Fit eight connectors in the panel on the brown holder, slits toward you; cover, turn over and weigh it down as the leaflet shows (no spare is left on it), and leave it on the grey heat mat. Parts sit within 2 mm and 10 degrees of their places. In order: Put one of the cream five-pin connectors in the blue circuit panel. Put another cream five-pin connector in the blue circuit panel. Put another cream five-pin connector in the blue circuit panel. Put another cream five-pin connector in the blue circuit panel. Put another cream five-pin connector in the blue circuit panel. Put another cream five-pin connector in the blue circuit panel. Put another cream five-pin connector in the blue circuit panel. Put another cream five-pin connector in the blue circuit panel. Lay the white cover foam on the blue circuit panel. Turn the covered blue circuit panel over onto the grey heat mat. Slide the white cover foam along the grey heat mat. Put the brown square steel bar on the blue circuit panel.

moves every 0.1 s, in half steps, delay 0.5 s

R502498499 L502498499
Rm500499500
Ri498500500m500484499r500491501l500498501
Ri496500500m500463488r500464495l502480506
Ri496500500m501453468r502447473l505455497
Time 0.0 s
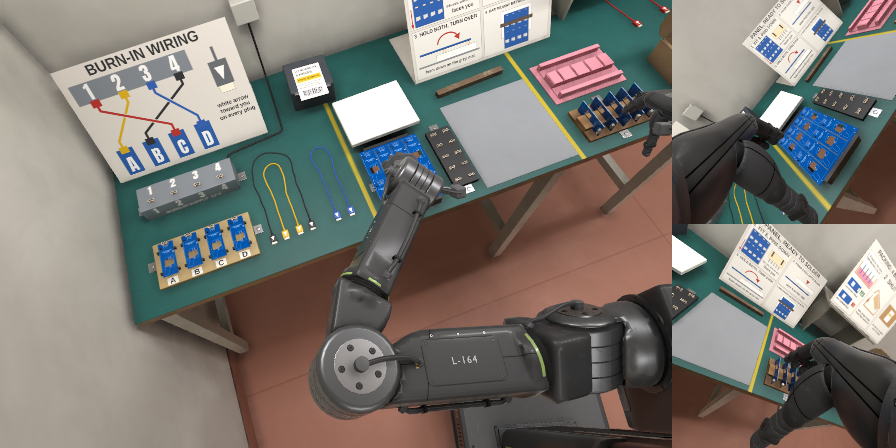C565 R626673376500600500494500600081t513490603i518589604m503590605r489590602l476588586e699607337 L516683355500600500505500400081t513510603i518411604m503410605r489410602l476412586e492625262

Ri497500500m502465463r502458456l506449473
Rm501485474r502481463l503469461
Rr501497482l502491469
Rm500499495r500500496l500500489
Rm500500496r500500496l501500495
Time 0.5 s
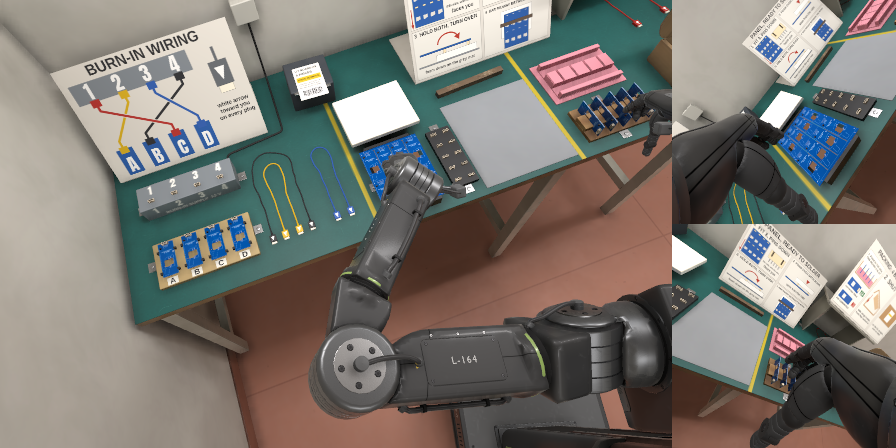C565 R626673376500600500494500600073t513490603i515589604m503561599r489564601l477575591e699607337 L516683355500600500505500400081t513510603i518411604m503410605r489410602l476412586e491626262

R503498497t500506501i500495501
R503494497t500509500i500490498l500500498
R503492497t500512495i500487493
Rt500513488i500487486
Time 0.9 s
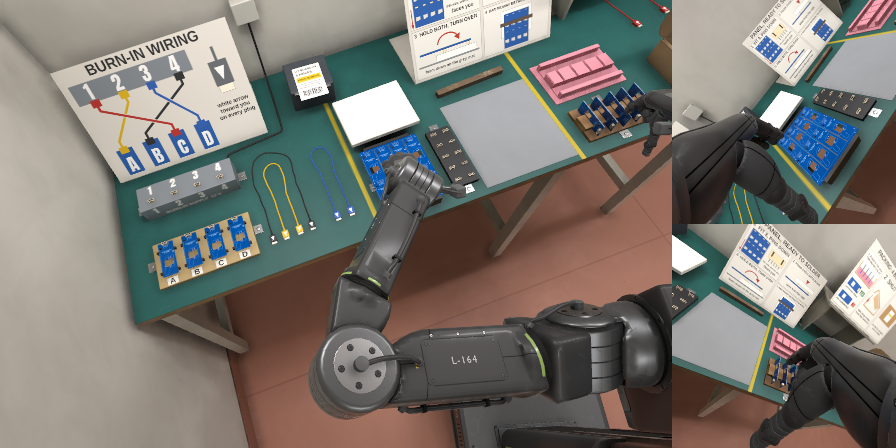C565 R626673376500600500494500600061t513489603i513589604m505537566r492533559l482533553e699607337 L516683355500600500505500400081t513510603i518411604m503410605r489410602l476412586e491626262

R501496498t500511487i500489489
Rt501511491i501490494
Rt501511496i501490499
Rt501510499i501488500
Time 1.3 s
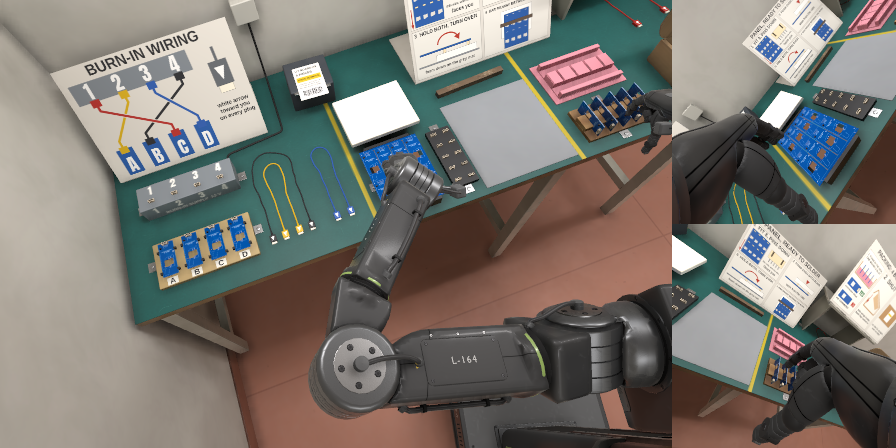C565 R626673376500600500494500600049t513497604i513580604m505537563r492533556l482533550e700607337 L516683355500600500505500400081t513510603i518411604m503410605r489410602l476412586e491626262

Rt501510500i501489500
Ri501495500
R505498497t500505500i500496500
Rt500503500i500499500
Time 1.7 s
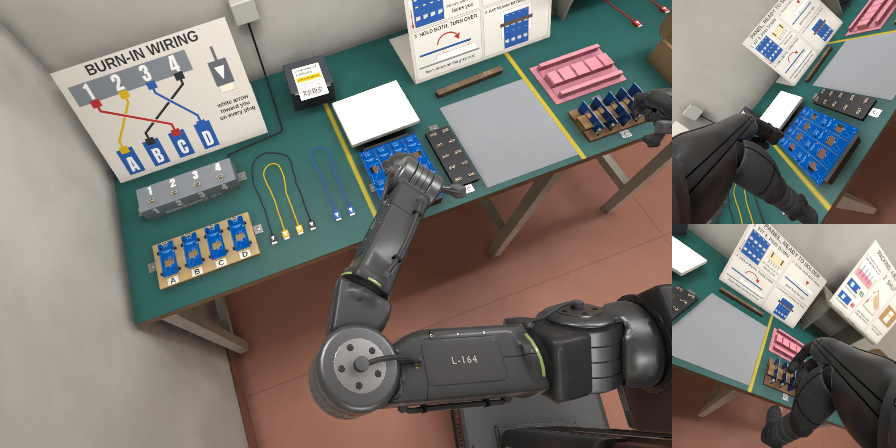C565 R626672376500600500494500600026t513512591i513565591m505537563r492533556l482533550e700607337 L516683355500600500506500400081t513510603i518411604m503410605r489410602l476412586e491626262

Rt500500498i501493497m500500499r500500499l500500499
Rt500498500i500499500m501500500r500501500l501500500
Rt500501500i500499500
Rt501508497i501494497m500500499r500500499l500500499
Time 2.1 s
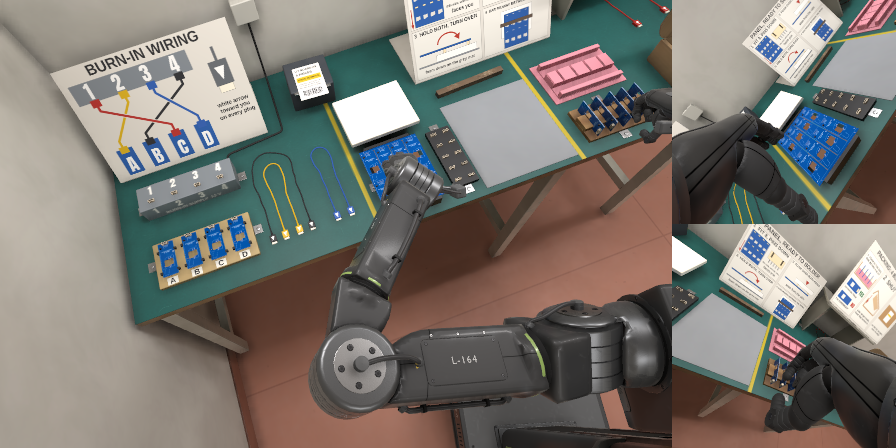C565 R626672376500600500494500600010t515523591i515554592m505536562r492533556l482533550e699607337 L516683355500600500505500400081t513510603i518411604m503410605r489410602l476412586e491626262

R503498497t500502500i500501500m499500500r500499500l500500501
R503492497t500503499i500498499r500500499l500501500e500492500 L501490496e500494500
R503480497t499498502i499504502m500500501r500500501l500500501e500480500 L501478496e500482500
R502464499t500499501e499466502 L503464497e499466502
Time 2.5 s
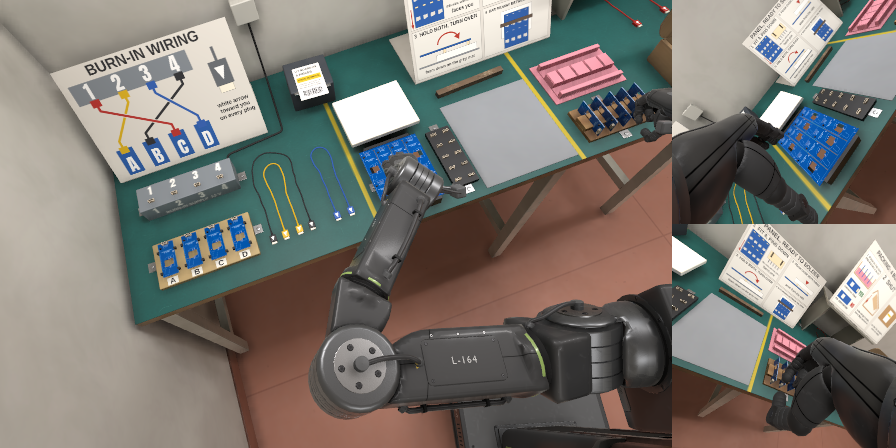C565 R626672375500600500494500600007t514524590i515551591m505536562r492534555l482533550e700607337 L516683355500600500505500400081t513510603i518411604m503410605r489410602l476412586e491626262

R502450499e500454500 L502450499e499454502
R502438499e501446498 L502438499e499448502
R502436499e501444498 L501436498e500448500
R501438496e501446498 L503436497e500448500
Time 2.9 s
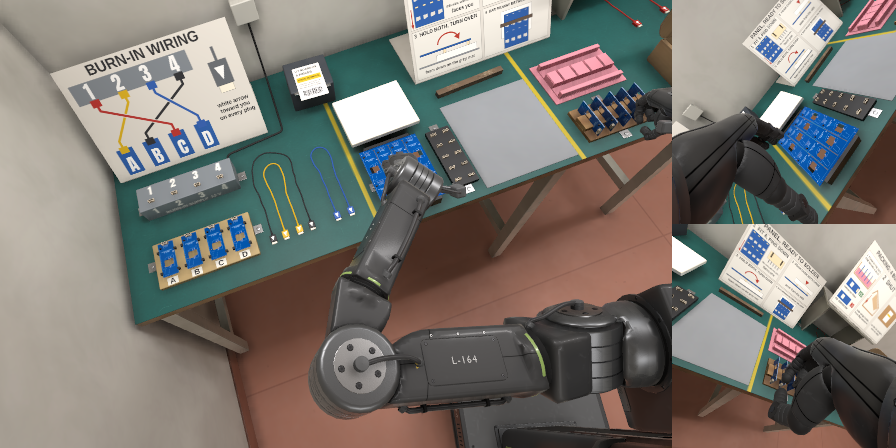C565 R626671375500600500494500600002t515528589i515549590m505536562r492534555l482533550e700607337 L516682355500600500506500400081t513510603i518411604m503410605r489410602l476412586e491625262

R501446496e500450500 L502444499e499452502
R502452499e499452502 L502450499e499454502
R502452499e499452502 L501452498e499454502
R502450499e499452502 L501450498e499452502
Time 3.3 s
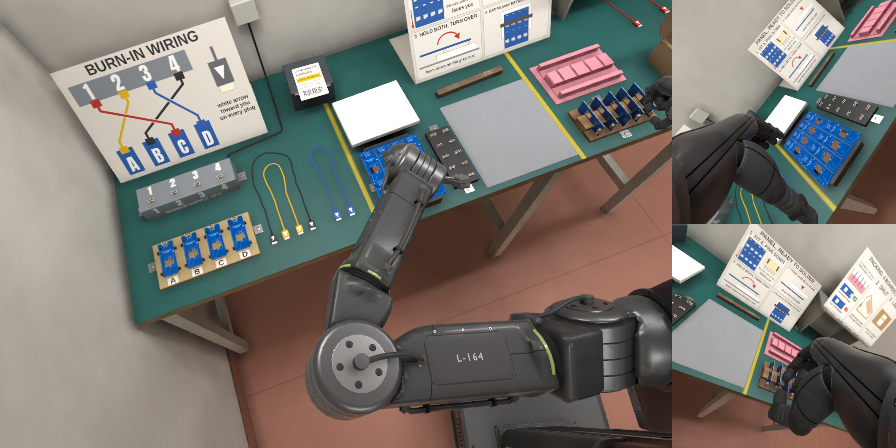C565 R626663375500600500494500600004t515527590i515552591m505536562r492533556l482533550e700599336 L516673355500600500506500400081t513510603i518411604m503410605r489410602l476412586e492618262

R503448497e500450500 L503448497e499452502
R503448497e500450500 L503448497e499452502
R503450497e499450502 L503450497e499452502
R502450499e499450502 L502446499e499450502
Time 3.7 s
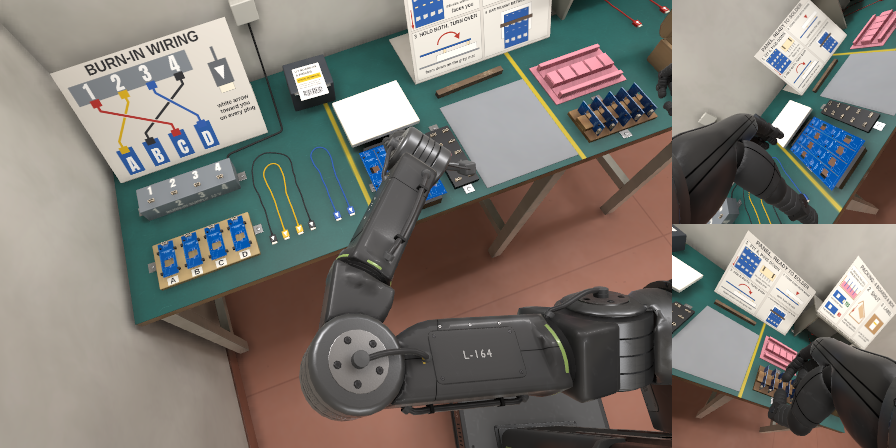C565 R626653375500600500494500600004t515527590i515552591m505536562r492533556l482533550e700590336 L516664355500600500506500400081t513510603i518411604m503410605r489410602l476412586e492609262

R502450499e499450502 L502446499e499450502
R502448499e499450502 L502448499e499452502
R502454499e499452504 L501454496e499452502
R503466497e496458505 L503466497e497458503
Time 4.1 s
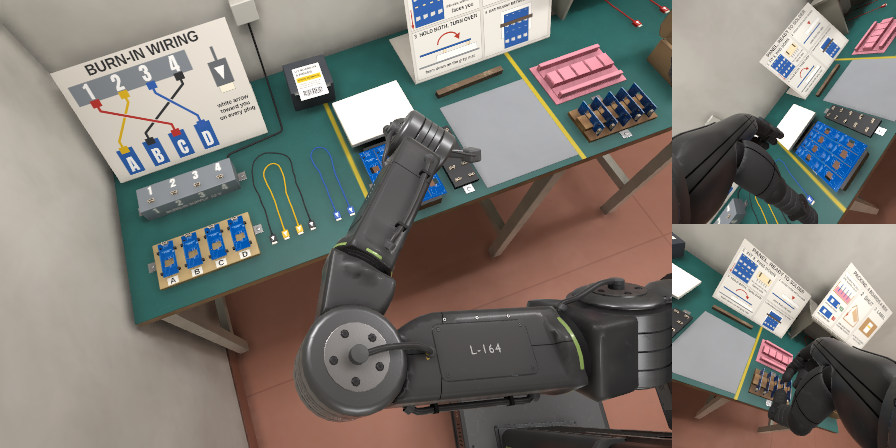C565 R626644375500600500494500600004t515527590i515552591m505536562r492533556l482533550e700582336 L516655355500600500506500400081t513510603i518411604m503410605r489410602l476412586e492600262

R503482497 L503480497
L502492499
hold
hold
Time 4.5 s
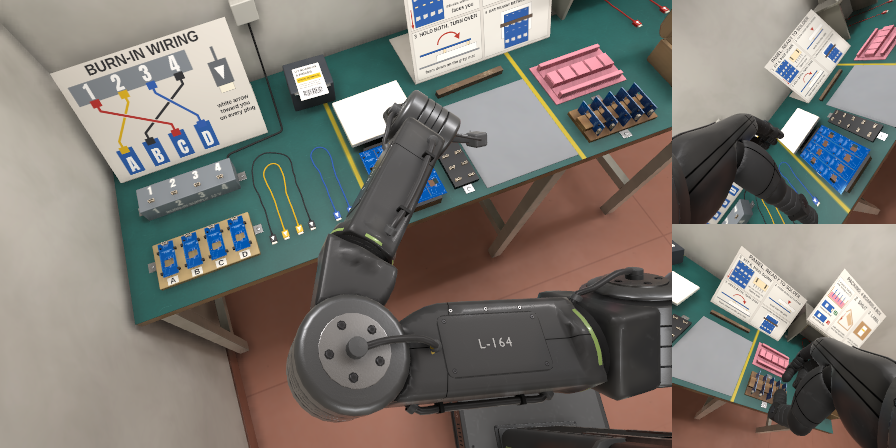C565 R626636375500600500494500600004t515527590i515552591m505536562r492533556l482533550e700573336 L516646355500600500506500400081t513510603i518411604m503410605r489410602l476412586e492591262

hold
hold
B501501502
B504503509
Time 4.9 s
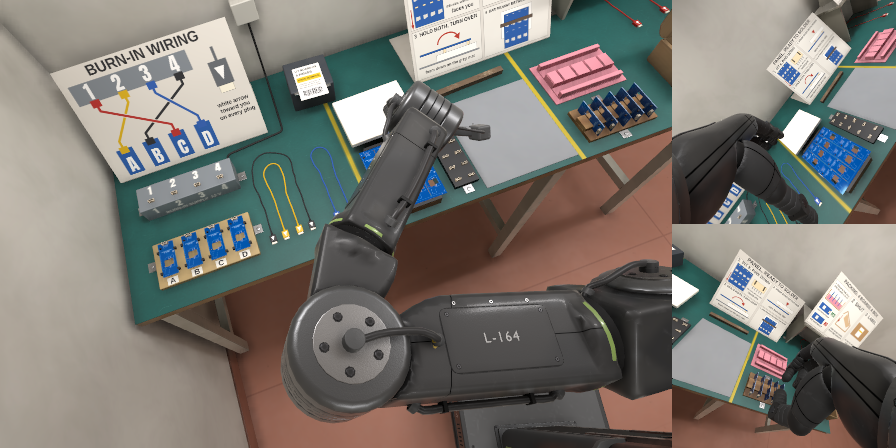C565 R627633375500600500494500600004t515527590i515552591m505536562r492533556l482533550e700567337 L516643355500600500505500400081t513510603i518411604m503410605r489410602l476412586e491586262

R501498498 B509507520
B514511532
B518515543
B522519553
B526522562
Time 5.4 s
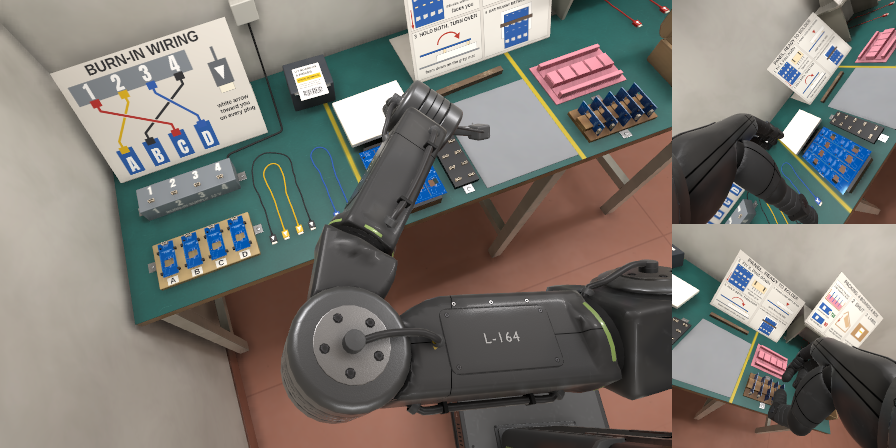C565 R626633375500600500494500600004t515527590i515552591m505536562r492533556l482533550e700567337 L516643355500600500506500400081t513510603i518411604m503410605r489410602l476412586e491586262

B529525569
B530527574
B532529578
B533530581
